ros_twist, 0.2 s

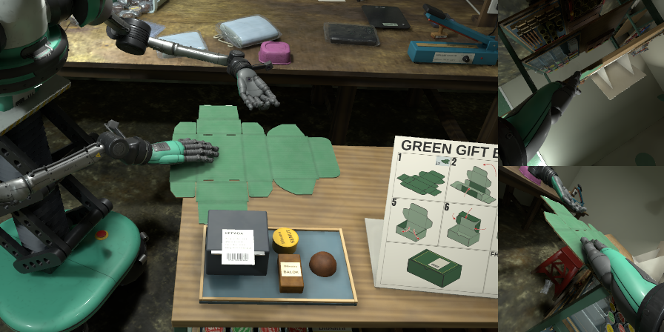R 465 46 775, 22 26 -94, 58 73 35, 29, tips 56 104 74, 26 143 97, 4 153 102, -18 144 98, -40 122 85. L 568 366 903, 56 -50 66, -40 53 74, 0, tips 56 -104 74, 21 -103 125, 4 -109 126, -13 -107 121, -36 -112 97. Base. Camera 976 -828 1639, -27 72 -64, 92 39 6

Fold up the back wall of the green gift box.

right_twist: {linear: {x: 0.015, y: -0.007, z: 0.015}, angular: {x: 0.00, y: 0.00, z: 0.00}}
right_gripper: {position: 0.014}
right_thumb: {thumb_x: 0.000, thumb_y: 0.000, thumb_z: 0.000}
right_index: {index_x: 0.000, index_y: 0.000, index_z: 0.000}
right_middle: {middle_x: 0.000, middle_y: 0.000, middle_z: 0.000}
right_ring: {ring_x: 0.000, ring_y: 0.000, ring_z: 0.000}
right_little: {little_x: 0.000, little_y: 0.000, little_z: 0.000}
left_twist: {linear: {x: 0.049, y: -0.050, z: -0.069}, angular: {x: 0.00, y: 0.00, z: 0.00}}
left_gripper: {position: 0.001}
left_thumb: {thumb_x: 0.000, thumb_y: 0.000, thumb_z: 0.000}
left_index: {index_x: 0.000, index_y: -0.007, index_z: -0.003}
left_middle: {middle_x: 0.000, middle_y: 0.000, middle_z: 0.000}
left_ring: {ring_x: 0.000, ring_y: 0.000, ring_z: 0.000}
left_little: {little_x: 0.000, little_y: 0.000, little_z: 0.000}
cmd_vel: {linear: {x: 0.000, y: 0.000}, angular: {z: 0.00}}
